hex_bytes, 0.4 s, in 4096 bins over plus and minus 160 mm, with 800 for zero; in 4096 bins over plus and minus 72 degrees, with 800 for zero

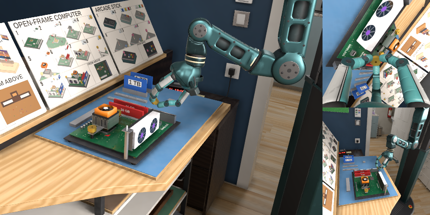R 18 425 998, -68 73 3, -71 -67 22, 20, tips 0 -19 152, 15 9 153, -16 9 152. Base. Camera 563, 3 41 91, 100 -7 0

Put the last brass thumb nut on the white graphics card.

9AF7F682284F7D49C2F818008008008007F37FD8007F3800800800800
